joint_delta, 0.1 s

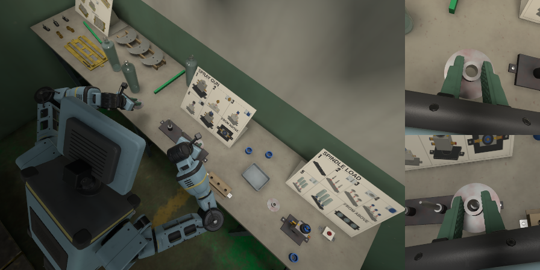R joints 110 32 -56 115 -129 101 59, 583 -133 220, 67 7 -74, 11 -99 0, 25. L joints 119 66 -78 124 -121 78 61, 559 303 157, 66 2 -75, 2 -100 0, 24. Torso joints 336. Base. Camera 239 -385 1190, 37 24 -90, 67 -74 7

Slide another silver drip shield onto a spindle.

R511429477447486474478475 L503441485500482476503476 B500500500
